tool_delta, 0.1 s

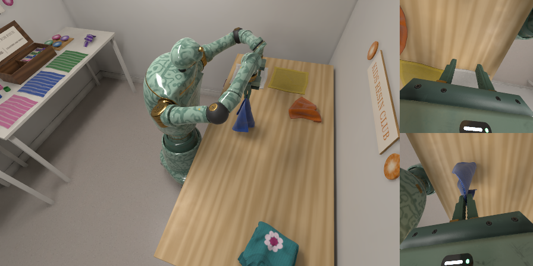R 179 810 837, 0 100 0, 94 0 -34, 6. L 256 883 1074, 0 100 0, -94 -1 33, 46. Base. Camera 1894, -7 80 60, 100 8 0

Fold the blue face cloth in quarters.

R473500525500500500502 L516498500500500500500 B500500500
